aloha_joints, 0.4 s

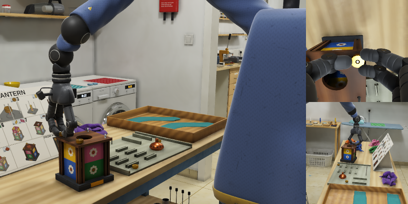R joints 133 -7 -135 99 -33 35 -148, 708 176 156, 0 1 -100, 97 -26 0, 11, tips 0 -20 158, 15 14 160, -15 13 160. Torso joints 626. Camera -242 975 506, 58 -79 -19, -80 -59 2
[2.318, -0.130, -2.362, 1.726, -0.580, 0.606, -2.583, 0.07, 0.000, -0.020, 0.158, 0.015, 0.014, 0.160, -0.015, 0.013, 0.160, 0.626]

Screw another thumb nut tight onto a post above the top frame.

[2.224, -0.065, -2.228, 1.698, -0.796, 0.565, -1.824, 0.00, 0.000, -0.013, 0.155, 0.015, 0.008, 0.157, -0.015, 0.007, 0.157, 0.626]
